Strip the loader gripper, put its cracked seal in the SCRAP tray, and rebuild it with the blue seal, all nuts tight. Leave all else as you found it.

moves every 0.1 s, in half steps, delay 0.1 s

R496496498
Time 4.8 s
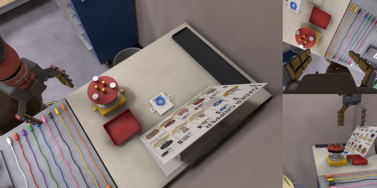C565 R423627305499600500455500411132e333512332

B501503500
B504513500
R499498502 B507525500
B511537499
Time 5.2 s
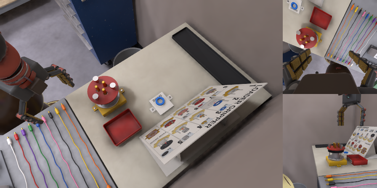C565 R425626306500600501455501411132e334512333

B514548499
B517556499
B518561499
B519563499
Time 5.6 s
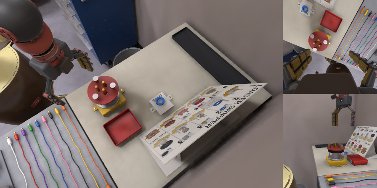C565 R440627323499600501455500411132e348512347

B518562499
B517558500
B515552500
B513543500
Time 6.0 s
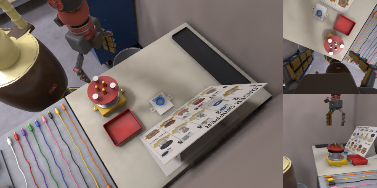C565 R458627342499600500455500411132e366512367

B509532499
B505519499
hold
hold
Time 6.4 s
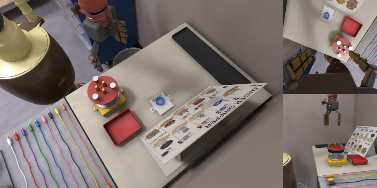C565 R466627350499600500455500411132e375512377

hold
hold
hold
hold
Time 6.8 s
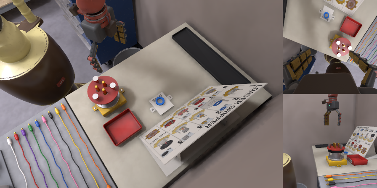C565 R466627350499600501455500411132e376512377

hold
hold
hold
hold
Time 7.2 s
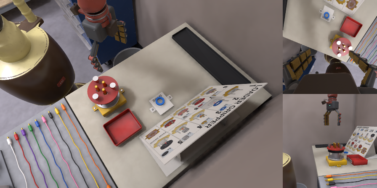C565 R466627350499600500455500411132e376512377

R496506494500532500460
R494514489500566500460
R492522483500588500460
R492522483499594497500
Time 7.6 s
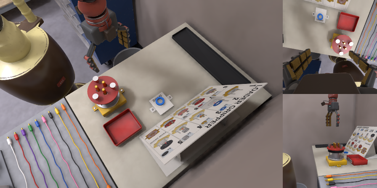C565 R465629349499600501430499429131e376512377

R490524483499596497460
R490522483500598500460
R492524483500600500460
R493524482498600499460
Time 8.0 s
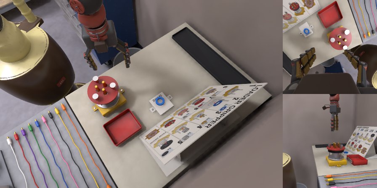C565 R464635345499600501400499492102e378513375

R492524483499598497460
R492524483499598497460
R490524483501598498460
R490524483501600498460
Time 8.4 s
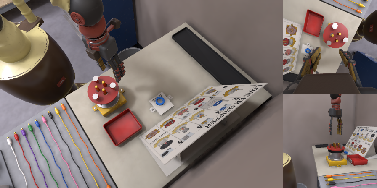C565 R463640342500600500420500560065e380515373

R492524483500600500500
R492524483500598500500
R494522484499590497500
R493518486499576497500
